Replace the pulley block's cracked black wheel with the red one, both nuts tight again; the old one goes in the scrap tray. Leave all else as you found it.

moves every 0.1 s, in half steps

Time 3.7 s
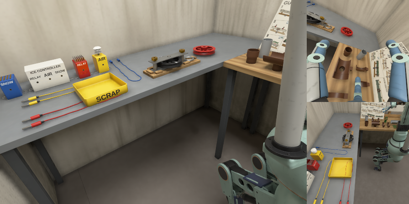C532 R652527447460540583591505542142t500418647i571541647m429541647e605457379

hold
B503502502
B512509508
B524517516
B534525523
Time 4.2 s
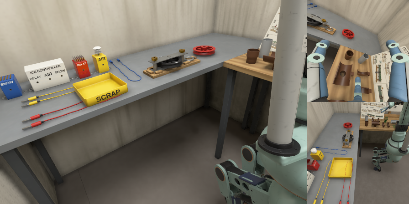C532 R643527453457539581589505545142t500418647i571541647m429541647e600457383

B539530528
B541531529
B539529527
B534525523
B525518518
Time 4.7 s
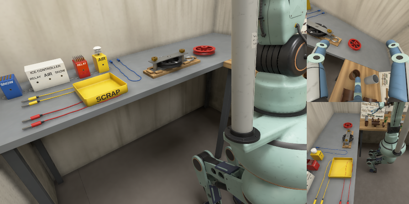C532 R613527470449540577584505553142t500418647i571541647m429541647e577457395

B513509510
hold
hold
hold
hold
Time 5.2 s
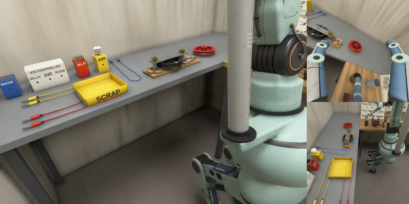C532 R611527471449540576584505554142t500418647i571541647m429541647e574457397

hold
hold
R497508505492498501500t500505500i495497500m505497500
R493520510482496505500t500512500i490494500m510494500
R490530515472496505500t500511500i490494500m510494500
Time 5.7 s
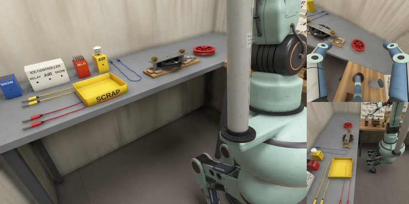C532 R610530472446545571583511555129t500427647i563536647m437536647e575457398

R485536518465496505500t500509499i491495499m509495499
R481538521462494502500t500506500i491495500m509495500
R479538519463494501500t500505500i490495500m510495500
R476538520462496498500t500506500i490494500m510494500
R472536519462498495500t500507500i490494500m510494500
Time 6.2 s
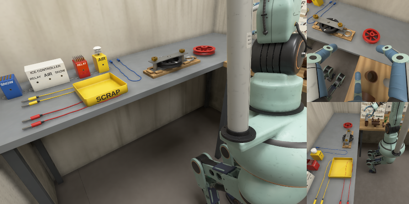C532 R605540477443565551580530552103t500437647i550529647m450529647e580456399

R469534520463500493500t500508500i490494500m510494500
R466534520463502491500t500508500i490494500m510494500
R461532521464502489500t500508500i490494500m510494500
R455528525464504485500t500509500i490494500m510494500
R446526528467508481500t500509500i495497500m505497500
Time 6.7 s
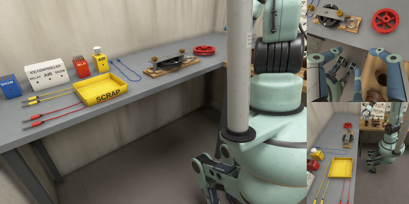C532 R595549482451584525584537539072t500449647i535520647m465520647e583456402

R435522533468512480500t500511500i495497500m505497500
R421514535473516476500t500512500i496498500m504498500
R409510539478522475500t500504499i494497498m506497498
R401502536485528477500t500516495i477487491m523487491
R396498532489532480500t500506499i493496498m507496498
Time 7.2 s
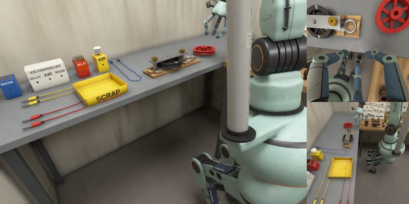C532 R570553492477597510597522512033t500469644i519511643m481511643e584457406

R395494524493536485500t500517495i484490493m516490493
R395494517495542489500t500496502i512507504m488507504
R394496511493552493500t500494503
R398502506492564494500i514508505m486508505
R416514502486578492500
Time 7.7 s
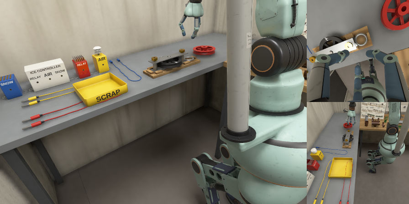C532 R545552496491599511595512471047t500467647i527516646m473516646e580460413

R438524498481584492500t500499500
R465526497483568493500
R487522498486548495500
R498512499492526497500
hold
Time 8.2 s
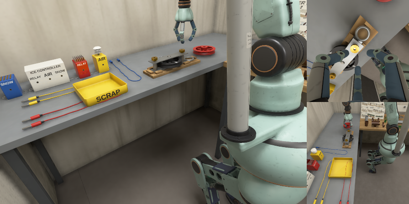C532 R536558495500600500566500425051t500466647i529517647m471517647e573465423

hold
hold
hold
R495520504t500504499i495497498m505497498
R490542507500502500500t500515496i481489493m519489493
R489550509t500506499i492495498m508495498
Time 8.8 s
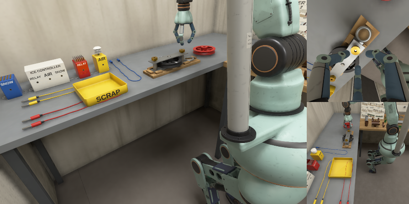C532 R535561495500600500566500425045t500469646i526515646m474515646e572466425

R491548509t500516494i481489491m519489491
R497542505t500493503i509505504m491505504
R500534500t500491503
R501520498
R501518498t500503501i505503506m495503506
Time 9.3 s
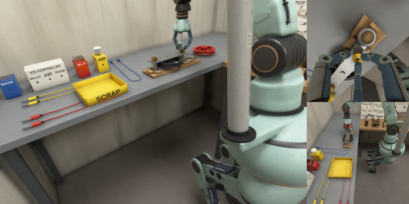C532 R534570497500600500566500425024t500471646i514508641m486508641e570468429

Rt500505500
Rt500505500i505502505m496502505
Rt500505500i504502504
Rt500510496i495498499m505498499
Rt500522489i480489488m520489488
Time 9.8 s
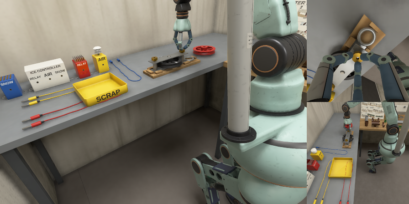C532 R534570497500600500566500425018t500480646i513507642m487507642e570468429

Rt500524486i474486483m526486483
Rt500517491i482490487m520489487
Rt500490507i513510509m488510508
Rt500487508
R505514493498498499500t500486508
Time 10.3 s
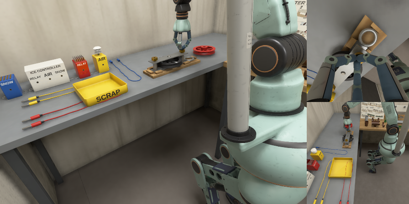C532 R533570497499600501566501425004t500487643i508502641m492503641e570468429

R502518497498480499500t500486506i511510506m489509506
R501518498498458499500t500486506i513511507m488510507
R501520498497448498500t500485506i514512507m487511507
R502520497497442498500t500492503i515512508m486511508
R504520498498426499500t500504498i517512508m485513508
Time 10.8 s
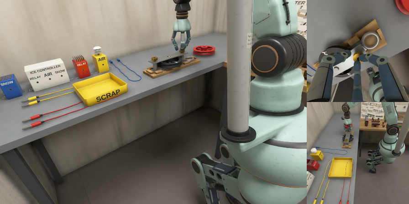C532 R533570497500600501589501454019t500472650i510507642m489505642e570468429

R504520498498408499500t500507497i518511508m484514508
R506522499498398499500t500507497i520511508m483515508
R506522499497396500500i521511509m482516509
R506522499497396500500i523511509m481517509
R504522501498394499500i524512509m480518509
